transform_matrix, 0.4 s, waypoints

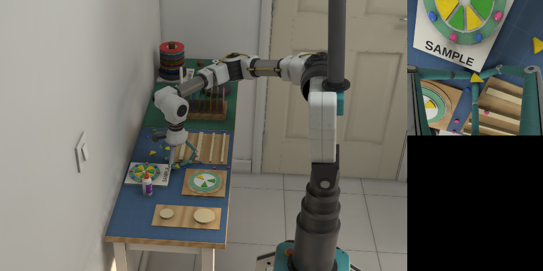R 558 -58 739, 0 0 -100, -2 -100 0, 21, tips 0 -17 167, 15 9 167, -15 9 168. Base. Camera 109 1666 2099, 16 -81 -56, -98 -20 0
matrix: 1.000 -0.024 0.005 0.558 -0.024 -1.000 0.003 -0.058 0.004 -0.003 -1.000 0.739; gripper: 0.021; thumb: 0.000 -0.017 0.167; index: 0.015 0.009 0.167; middle: -0.015 0.009 0.168
base: 0.000 0.000 0.000

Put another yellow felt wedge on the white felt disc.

matrix: 1.000 -0.024 0.003 0.557 -0.024 -1.000 0.001 -0.058 0.003 -0.001 -1.000 0.738; gripper: 0.013; thumb: 0.000 -0.015 0.168; index: 0.012 0.007 0.166; middle: -0.012 0.006 0.167
